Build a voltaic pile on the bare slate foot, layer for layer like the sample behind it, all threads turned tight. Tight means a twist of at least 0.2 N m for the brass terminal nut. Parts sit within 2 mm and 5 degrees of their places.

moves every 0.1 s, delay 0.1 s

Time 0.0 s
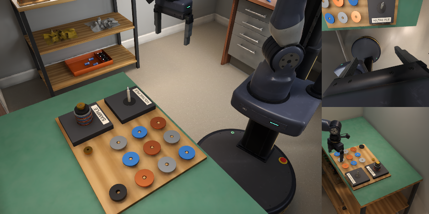C543 R510594442499600500425499566110e593518443

hold
B504497500
B514491500
B524486500
B527485500
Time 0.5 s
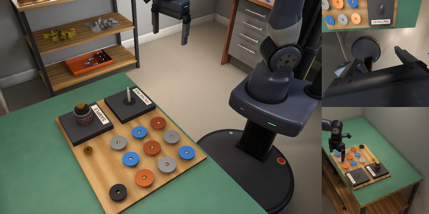C543 R506594441499600500425499566110e591518443

B518489500
hold
hold
hold
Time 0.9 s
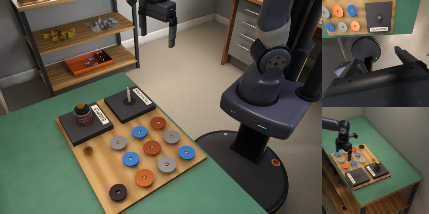C543 R498594439500600500425500566110e582518440

hold
hold
R500500500
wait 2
R500509493500502500460
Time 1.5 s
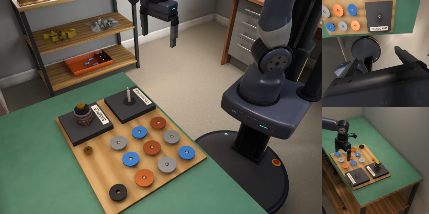C543 R499594439499600500425499566110e582518440

R500519486500504499460
R500529479500504499463
R499536474499504500500
R500539471499505500500
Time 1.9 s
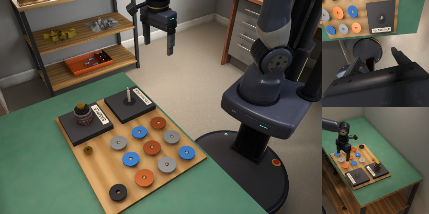C543 R499602433500600500428500569087e579518439

R500539471500505500500
R500540471500504500500
R499540471500504501500
R499539472500505501500
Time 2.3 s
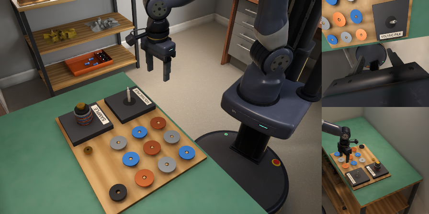C543 R499619420501600500433500574068e571521435

R500539472500505500500
R500539473499504500500
R500537476499504500500
R500529482500505500500
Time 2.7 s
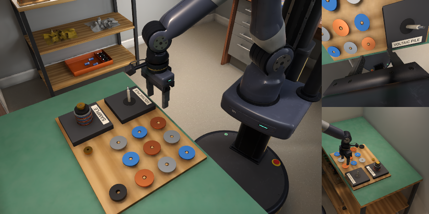C543 R498637408500600500438500579068e561525428

R500520488500504500500
R500509495499502501500
R500502499
hold
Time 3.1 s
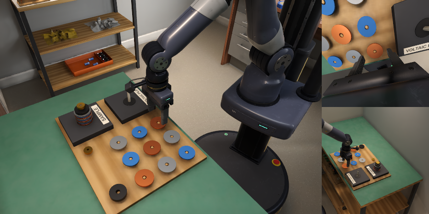C543 R498647402500600500443500582068e555529424

R500499500500500500500
hold
R500501501
R501506500
R502511500
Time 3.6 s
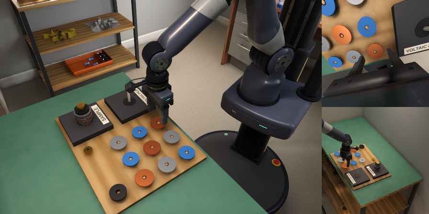C543 R498647402500600500443500582068e555529424

R502513500
R502513500
R501511500
R500508501
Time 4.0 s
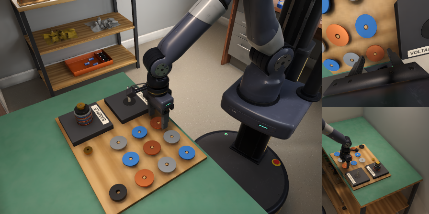C543 R499652402500600500443500582068e552531423

R500504501
hold
hold
R501499500500500500473
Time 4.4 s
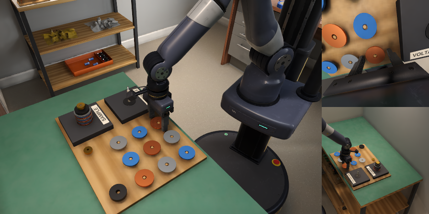C543 R499654402500600500443500582068e550532422

hold
hold
hold
hold
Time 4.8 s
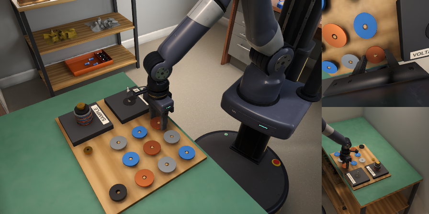C543 R499654402500600500443500582054e551532422

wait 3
R500489500
R499478501
R493470507
R486468515
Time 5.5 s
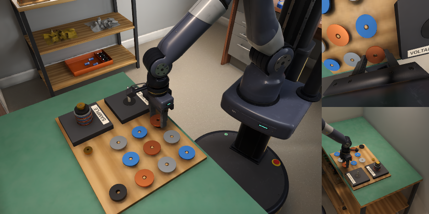C543 R498648402500600500443500582054e555529424

R478469521
R473472525
R470477528
R469482529
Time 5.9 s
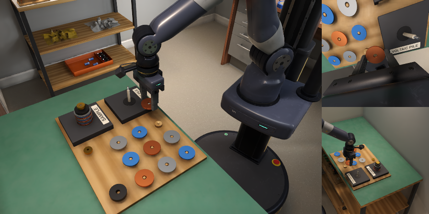C543 R489637411500600500443500582054e555528429

R469490529
R470496528
R476500523
R484501515
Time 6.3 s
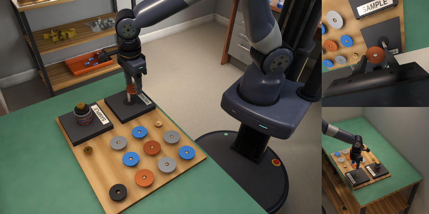C543 R476632423500600500443500582054e549531433

R492500507
R498500503
hold
R501499500
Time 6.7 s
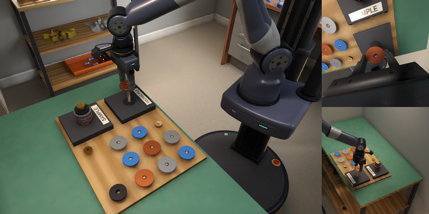C543 R471632427500600500443500582054e545533435

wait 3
R501498500
hold
R501499500
hold
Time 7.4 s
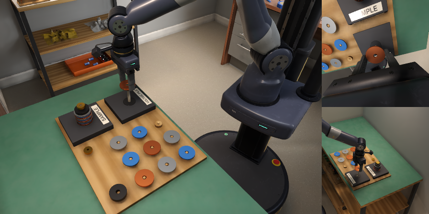C543 R471632427500600500443500582054e546533435

hold
R501500501
R501502502
R501506502
R501511501
R501513501
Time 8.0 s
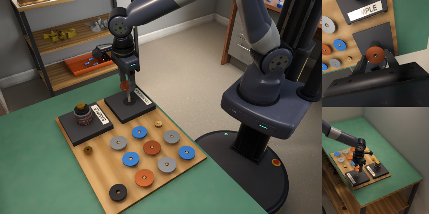C543 R472634428500600500443500582054e544533435

R500513500
R500516500
R501520500
R501521500
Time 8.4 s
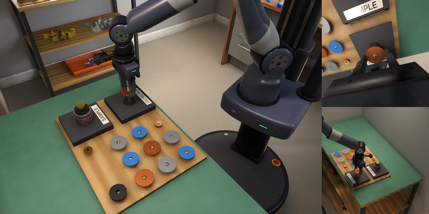C543 R471640428500600500443500582054e542535435

R501520500
R500516500
R501512500
R501506500
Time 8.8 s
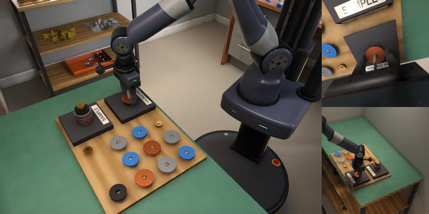C543 R472649428500600500443500582054e538538434

R501502501500500500514
hold
hold
hold
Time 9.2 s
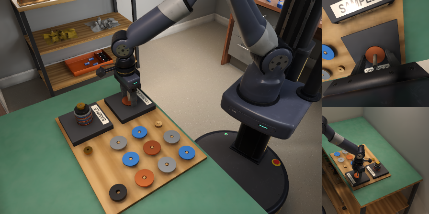C543 R472651428500600500443500582062e537539434

hold
hold
R500488500
R500476500
R501463499
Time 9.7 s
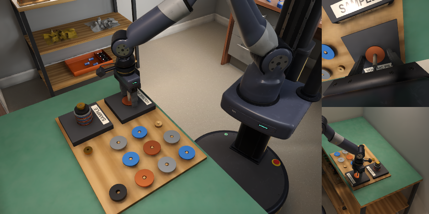C543 R471649428500600500443500582068e538538434

R502457496
R506462483
R511476469
R513492460
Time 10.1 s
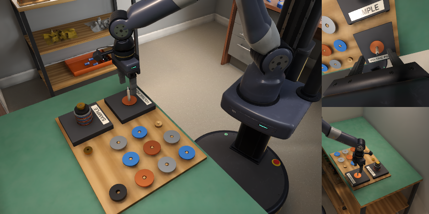C543 R473632423500600500443500582068e547532432

R514507457
R513519459
R513526462
R512530465
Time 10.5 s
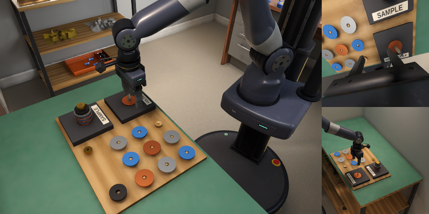C543 R478635407500600500443500582068e548532426

R511529468
R508523475
R506515484
R503507493
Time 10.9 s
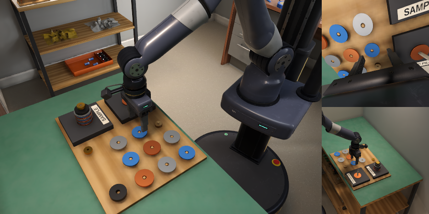C543 R482647393500600500443500582068e545536418

hold
hold
hold
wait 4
R501507502
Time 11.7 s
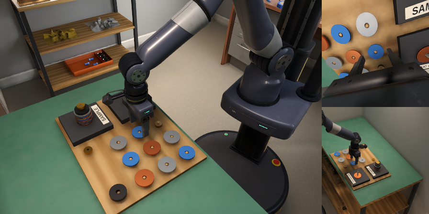C543 R483649391500600500443500582068e544537417

R501514502500501500500
R500514502
R500508501
R500503500
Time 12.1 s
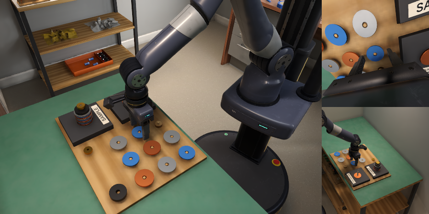C543 R483653391500600500443500582068e542539416

hold
hold
R501500501500500500469
hold
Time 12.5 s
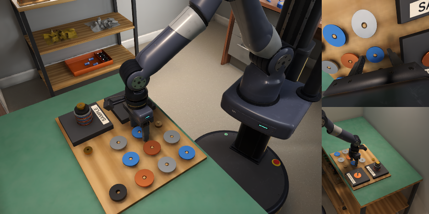C543 R483654391500600500443500582068e542540416

hold
R500499500
hold
hold
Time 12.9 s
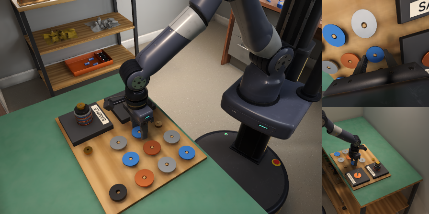C543 R483654391500600500443500582050e542540416

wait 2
R501488501
R500477502
R497470511
R494468521
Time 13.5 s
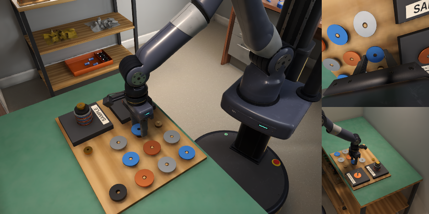C543 R483648392500600500443500582050e545536419

R491469531
R489473537
R488477541
R488482542
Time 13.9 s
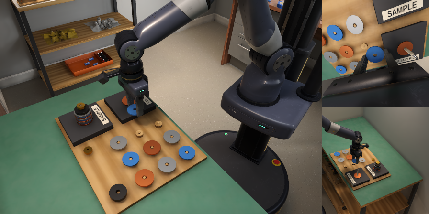C543 R479637404500600500443500582050e548533425

R487490543
R487496541
R491500532
R494501521
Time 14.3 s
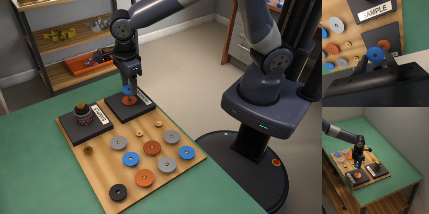C543 R473632422500600500443500582050e547532433

R497501511
hold
hold
hold
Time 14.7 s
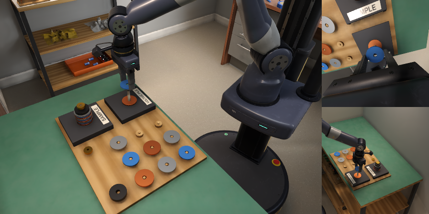C543 R472632428500600500443500582050e546533435

hold
hold
hold
R501499499
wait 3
R501506501
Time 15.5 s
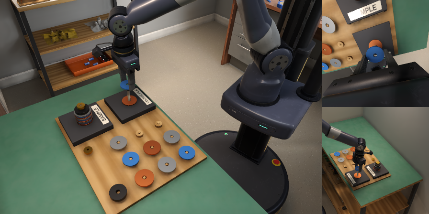C543 R472632428500600500443500582050e546533435

R501512501
R501515501
R500514500
R501516500
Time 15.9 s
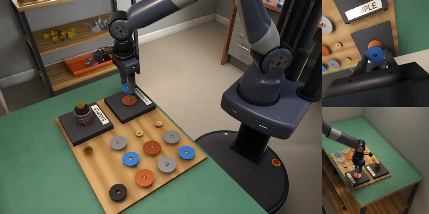C543 R472637428500600500443500582050e543534435

R501518500
R501518500
R500518500
R500515500
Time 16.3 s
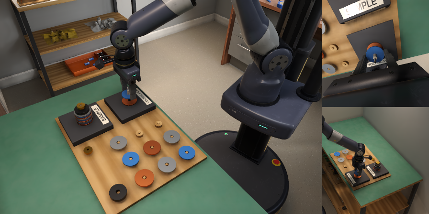C543 R472644428500600500443500582050e541536434

R501511501
R501507501
R501503500500500501518
hold
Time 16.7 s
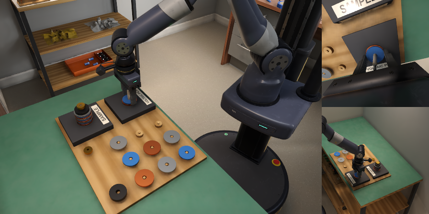C543 R472650428500600500443500582050e538538434

R501500500500500500500
hold
hold
hold
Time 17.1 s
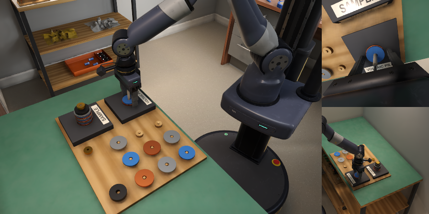C543 R472650428500600500443500582068e538538434

R500487500
R500473499
R500462495
R500460488
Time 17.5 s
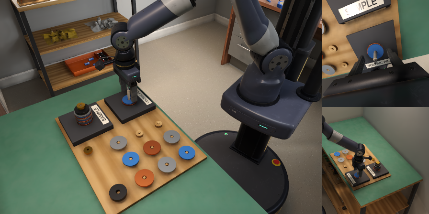C543 R472642428500600500443500583068e541536434

R498472472
R496490457
R495506451
R495514451
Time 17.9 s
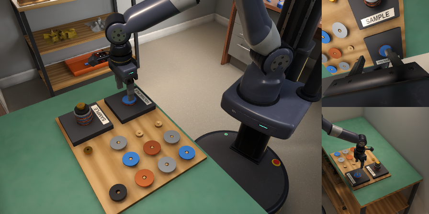C543 R470633414500600500443500582068e544534430

R496519453
R496522454
R496523455
R496521459
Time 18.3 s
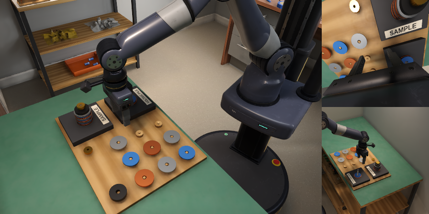C543 R468642393500600501444500583068e539541419

R497516468
R498511478
R500505489
hold
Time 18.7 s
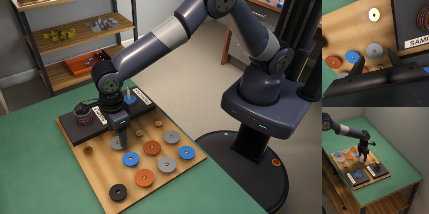C543 R467649380500600500444500583068e534549411

R501499501
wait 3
R500499501
hold
hold
R501499501
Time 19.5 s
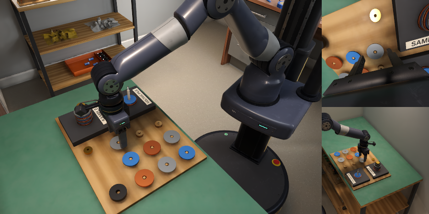C543 R467649380500600500443500582068e534549411

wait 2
R501507501500499500500
R501514501
R500514500
R500508500
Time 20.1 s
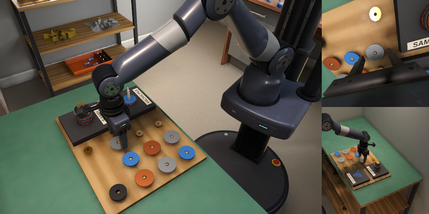C543 R467652380500600500443500582068e533550410

R501503500
hold
hold
R500499501500500500473
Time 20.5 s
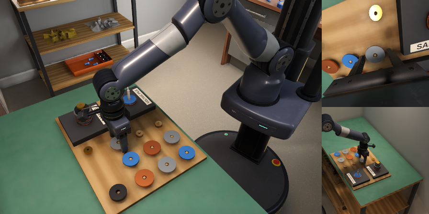C543 R467654380500600500443500582068e532551410

hold
hold
hold
hold
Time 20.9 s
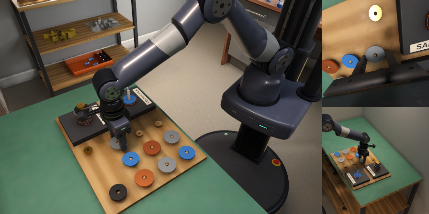C543 R467654380500600500443500582054e532551410

hold
R501486501
R501473504
R502469519
R504472536
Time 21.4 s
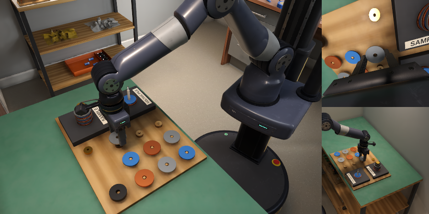C543 R467646383500600500443500582054e535546413

R505473546
R506476548
R506479550
R506481551
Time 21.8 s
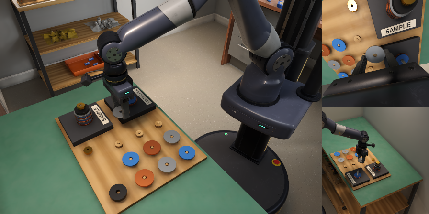C543 R469636401500600500443500582054e540539422

R505487552
R505493550
R505497540
R504499527
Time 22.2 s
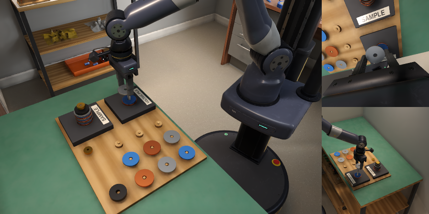C543 R471632423500600500443500582054e545534432

R501500513
hold
hold
hold
R501499500
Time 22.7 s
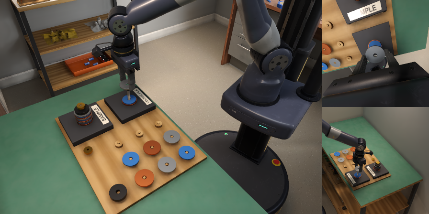C543 R471632428500600500443500582054e546533435

hold
R501503500
R501509500
R501513500
R501513500
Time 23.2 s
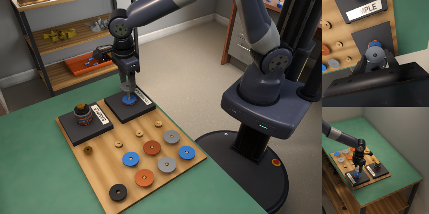C543 R472635428500600500443500582054e544534435

R500518500
R501525501
R501526501
R500519501
